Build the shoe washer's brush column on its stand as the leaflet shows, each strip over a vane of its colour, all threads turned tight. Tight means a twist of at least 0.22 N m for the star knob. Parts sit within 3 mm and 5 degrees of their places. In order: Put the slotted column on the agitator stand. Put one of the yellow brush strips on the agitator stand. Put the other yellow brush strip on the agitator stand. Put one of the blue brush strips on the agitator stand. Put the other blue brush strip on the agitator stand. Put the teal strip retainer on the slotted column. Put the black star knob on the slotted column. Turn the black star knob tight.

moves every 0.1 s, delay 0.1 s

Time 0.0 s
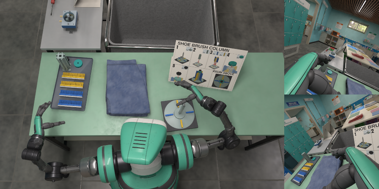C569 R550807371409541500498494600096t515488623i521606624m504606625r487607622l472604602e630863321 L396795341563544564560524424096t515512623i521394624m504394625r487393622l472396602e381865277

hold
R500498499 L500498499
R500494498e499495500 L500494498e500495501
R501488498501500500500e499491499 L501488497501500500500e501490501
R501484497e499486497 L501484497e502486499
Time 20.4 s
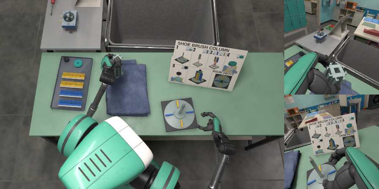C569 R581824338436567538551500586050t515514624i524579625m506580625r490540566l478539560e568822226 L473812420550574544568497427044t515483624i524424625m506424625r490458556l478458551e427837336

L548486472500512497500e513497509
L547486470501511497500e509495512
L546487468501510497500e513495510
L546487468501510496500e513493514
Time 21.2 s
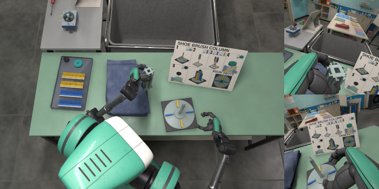C569 R581824338436567538551500586050t515514624i524579625m506580625r490540566l478539560e568822226 L515800393568568528543495410044t515483624i524424625m506424625r490458556l478458551e439830347

L546488468502510496500e517482521
L547487468502509495500e518479522
L546487469502509495500e524483513
L546487469502509495500e529489502
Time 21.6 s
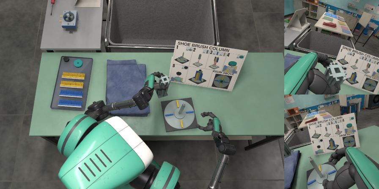C569 R581824338436567538551500586050t515514624i524579625m506580625r490540566l478539560e568822226 L535795379575563521530495405044t515483624i524424625m506424625r490458556l478458551e448822355

L544489470502509495500e530492495
L541492472502508496500e526494493
L533497478502507496500
L523501484502505497500
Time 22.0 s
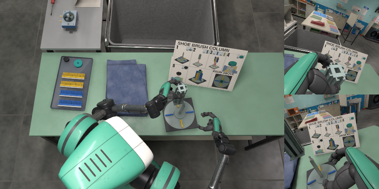C569 R581824338436567538551500586050t515514624i524579625m506580625r490540566l478539560e568822226 L552792368580558514520497402044t515483624i524424625m506424625r490458556l478458551e458820353

L512505492
L505506497500501499500
hold
L500501500
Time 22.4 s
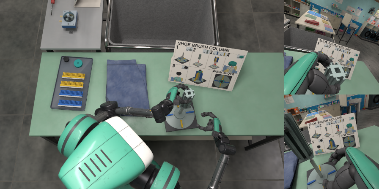C569 R581824338436567538551500586050t515514624i524579625m506580625r490540566l478539560e568822226 L559794363582556511515498401044t515483624i524424625m506424625r490458556l478458551e460820351

hold
hold
L500499501
L501500502501501501500
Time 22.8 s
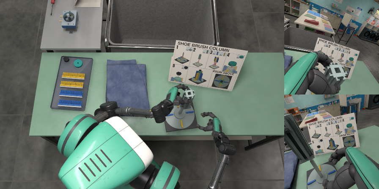C569 R581824338436567538551500586050t515514624i524579625m506580625r490540566l478539560e568822226 L559794363582556511515498401044t515483624i524424625m506424625r490458556l478458551e460821351

L501503503
L501506503501501501500
L500507501501500500500
L500508500
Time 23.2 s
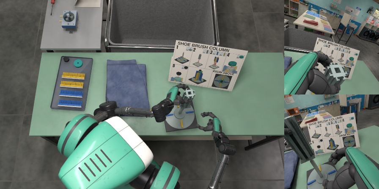C569 R581824338436567538551500586050t515514624i524579625m506580625r490540566l478539560e568822226 L560796364582557511514500401044t515483624i524424625m506424625r490458556l478458551e459821351

L500508500
L499508500
L499507500
L500505500
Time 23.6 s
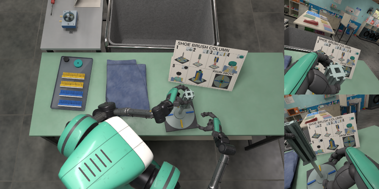C569 R581824338436567538551500586050t515514624i524579625m506580625r490540566l478539560e568822226 L560800364582556512514500401044t515483624i524424625m506424625r490458556l478458551e457822350

hold
hold
L499499499
Le499498503
hold
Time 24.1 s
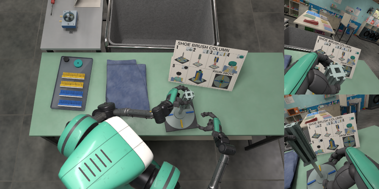C569 R581824338436567538551500586050t515514624i524579625m506580625r490540566l478539560e568822226 L560801364582556512514500401044t515483624i524424625m506424625r490458556l478458551e457823350

hold
L500501500
L500502500
L500504501
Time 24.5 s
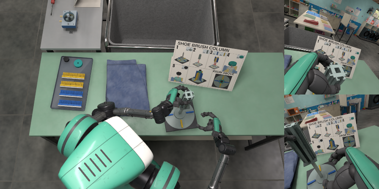C569 R581824338436567538551500586050t515514624i524579625m506580625r490540566l478539560e568822226 L560801364582556512514500401044t515483624i524424625m506424625r490458556l478458551e456823351

L500505501
L500506501
L499507500
L499506500
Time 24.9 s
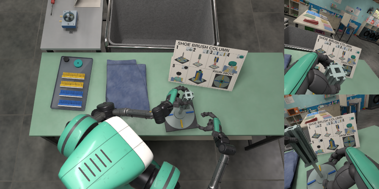C569 R581824338436567538551500586050t515514624i524579625m506580625r490540566l478539560e568822226 L560803365582556511514500401044t515483624i524424625m506424625r490458556l478458551e455823350

L500504500
hold
L499500500
L499499500
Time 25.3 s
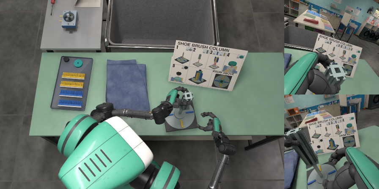C569 R581824338436567538551500586050t515514624i524579625m506580625r490540566l478539560e568822226 L560806365582556512514500401044t515483624i524424625m506424625r490458556l478458551e454824350

hold
L500500500
L500508500
L499518500
L499529500e486507497
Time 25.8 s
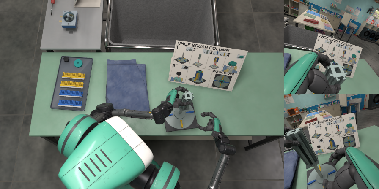C569 R581824338436567538551500586050t515514624i524579625m506580625r490540566l478539560e568822226 L560808365582556512514500401044t515483624i524424625m506424625r490458556l478458551e452826349

L499537499e484508497
L499542500e483509494
L500542500e485509493
L500540500e487508493
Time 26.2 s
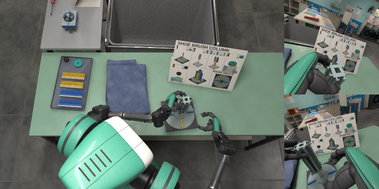C569 R581824338436567538551500586050t515514624i524579625m506580625r490540566l478539560e568822226 L560822365582556512514500401044t516483624i524424625m506424625r490458556l478458551e447828348

L499539500e488507493
L499531500e491505495
L499522500t503467490m499519493r500499499
L499514500
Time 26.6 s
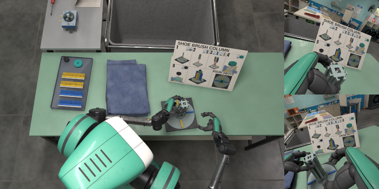C569 R581824338436567538551500586050t515514624i524579625m506580625r490540566l478539560e568822226 L560840364582556512514500401044t516483624i524424625m506424625r490458556l478458551e442832344

L499507500
L499502500
hold
hold
